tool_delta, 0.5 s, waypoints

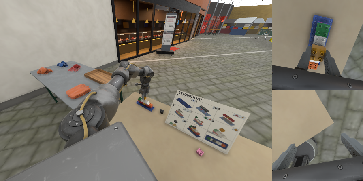R 584 531 -179, 0 100 0, 55 0 -83, 110. L 79 591 692, 0 100 -1, 63 0 78, 31. Base. Head 56 36. Camera 694, 0 59 81, 100 0 0

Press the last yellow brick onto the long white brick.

R499500500 L501501504499500499491 B500500500
